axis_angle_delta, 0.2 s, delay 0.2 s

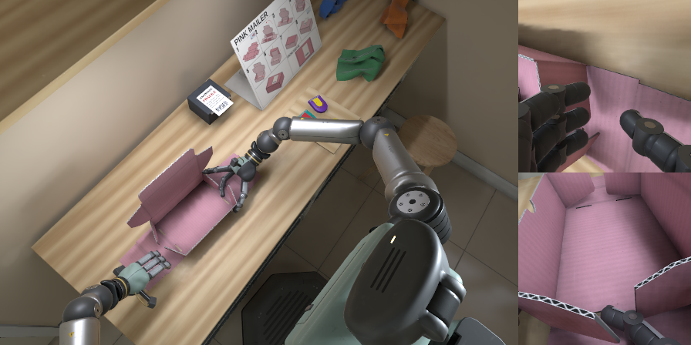R 544 -90 854, 6 91 -40, 99 -10 -7, 126, tips 0 -75 143, 23 98 133, 0 101 130, -23 2 143. L 517 213 878, -2 -64 -77, 2 77 -64, 25, tips 0 22 145, 23 -21 146, 0 -20 146, -23 -20 147. Base. Camera 214 185 1999, 23 -33 -91, -75 -66 5

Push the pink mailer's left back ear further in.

right position: 0.0 -0.1 -0.7; rotation: -0.81 0.36 0.47 0.6; thumb: 0.1 0.0 0.0; index: 0.0 -0.6 0.5; middle: 0.0 0.0 0.0; ring: 0.0 1.7 0.6
left position: 1.5 -6.2 -1.7; rotation: -0.16 0.05 0.99 1.3; gripper: 2.5; thumb: 0.0 0.0 0.0; index: 0.0 0.0 0.0; middle: 0.0 0.0 -0.1; ring: 0.0 0.0 0.0
base: 0.0 0.0 0.0
